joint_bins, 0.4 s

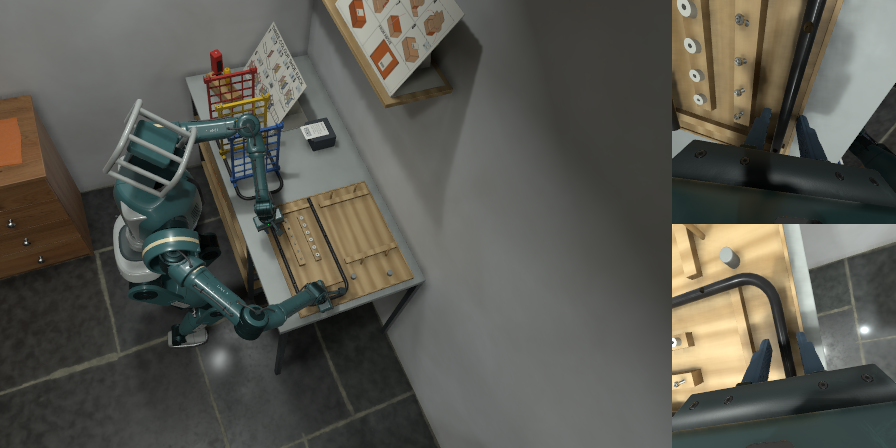R joints 84 55 -114 83 -93 36 -156, 556 -334 39, 38 16 -91, 13 -98 -12, 36. L joints 96 3 -128 97 79 -58 17, 415 8 39, 20 8 -98, -97 -13 -21, 36. Torso joints 353. Base. Camera 153 -960 1854, 25 45 -86, 95 -26 14

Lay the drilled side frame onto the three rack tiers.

124 125 129 123 130 125 126 82 124 128 127 125 125 129 127 83 128 128 128 128
